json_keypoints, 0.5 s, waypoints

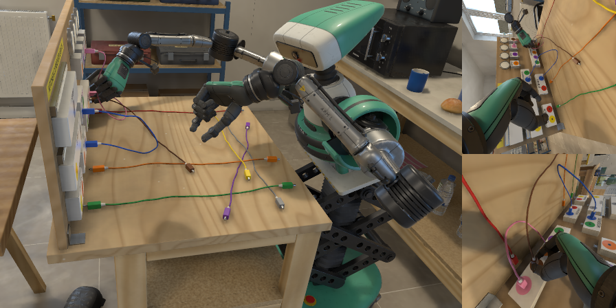R 776 -209 61, 75 -17 -64, -1 96 -27, 2, tips 16 34 124, 16 56 126, 6 45 62, -11 43 56, -22 42 51. L 550 266 180, 66 24 -71, -35 94 0, 18, tips 16 -24 125, 15 -70 125, 6 -43 74, -10 -40 66, -21 -39 60. Base. Camera 715 1016 569, -26 -83 -50, -96 25 9
{"right": {"points": [686.4, -188.6, 138.0, 776.5, -219.1, 63.9, 776.2, -198.1, 58.2], "thumb": [15.6, 33.5, 124.3], "index": [16.0, 55.7, 125.5], "middle": [6.5, 44.8, 62.5], "ring": [-10.5, 43.2, 56.0], "little": [-21.8, 41.6, 50.6]}, "left": {"points": [470.5, 237.5, 265.1, 543.3, 284.2, 179.8, 556.4, 248.6, 179.9], "thumb": [15.6, -23.7, 124.6], "index": [15.2, -70.0, 125.3], "middle": [6.1, -43.5, 73.9], "ring": [-10.0, -40.5, 65.7], "little": [-21.1, -38.8, 60.1]}, "base": [0.0, 0.0, 0.000]}

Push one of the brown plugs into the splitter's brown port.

{"right": {"points": [695.8, -190.6, 136.3, 785.9, -220.5, 62.2, 785.6, -201.2, 56.9], "thumb": [19.7, 69.9, 107.3], "index": [23.0, 21.7, 106.0], "middle": [6.3, 44.8, 63.0], "ring": [-10.8, 43.5, 55.9], "little": [-21.2, 41.2, 51.0]}, "left": {"points": [471.2, 237.3, 265.0, 543.9, 284.1, 179.6, 557.1, 248.4, 179.8], "thumb": [15.5, -23.8, 124.6], "index": [15.0, -69.7, 125.3], "middle": [6.6, -42.8, 73.3], "ring": [-10.0, -40.6, 65.7], "little": [-20.9, -38.7, 60.1]}, "base": [0.1, 0.1, 0.000]}
